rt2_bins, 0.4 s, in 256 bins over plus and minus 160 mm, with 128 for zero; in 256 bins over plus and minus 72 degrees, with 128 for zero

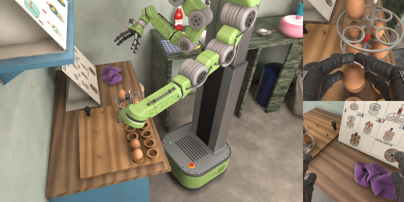R 359 -346 231, 81 20 -55, 25 -97 0, 126, tips 18 -74 147, 18 74 147, -18 74 147, -18 -74 147. L 582 84 116, -20 -74 -64, -96 26 0, 0, tips 18 8 142, 18 -5 141, -18 -25 146, -18 26 146. Base. Camera 930 852 884, -41 -65 -63, -84 54 -1

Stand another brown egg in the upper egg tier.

0 128 128 128 128 128 128 0 128 128 128 128 128 128 128 128 128 128 128 128 135 120 194 128 128 109 255 128 128 128 128 128 128 128 128 128 128 128 128 128 128 128
